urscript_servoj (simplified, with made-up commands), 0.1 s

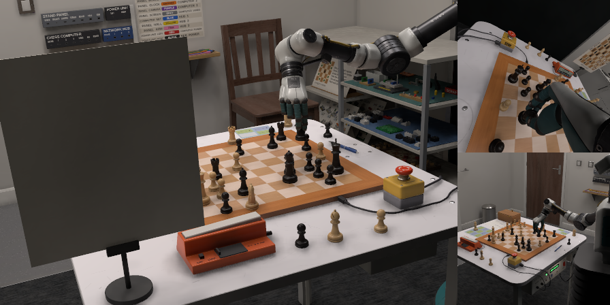R joints 42 40 67 65 -91 -56, 545 -448 115, -1 2 -100, 68 73 1, 7, tips 15 31 125, 25 53 126, 6 53 125, -10 42 57, -22 41 52. Torso joints 306. Base. Camera 1660 635 591, -58 -74 -33, -77 63 -7
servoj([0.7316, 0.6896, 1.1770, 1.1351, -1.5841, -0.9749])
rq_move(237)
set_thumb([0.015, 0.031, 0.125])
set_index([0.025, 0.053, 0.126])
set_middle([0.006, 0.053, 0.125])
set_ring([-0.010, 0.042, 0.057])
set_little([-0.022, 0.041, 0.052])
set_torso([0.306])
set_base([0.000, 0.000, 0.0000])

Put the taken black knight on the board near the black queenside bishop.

servoj([0.8401, 0.6360, 0.9445, 1.0212, -1.5050, -1.0703])
rq_move(255)
set_thumb([0.016, 0.041, 0.122])
set_index([0.023, 0.046, 0.124])
set_middle([0.006, 0.050, 0.124])
set_base([0.000, 0.000, 0.0002])
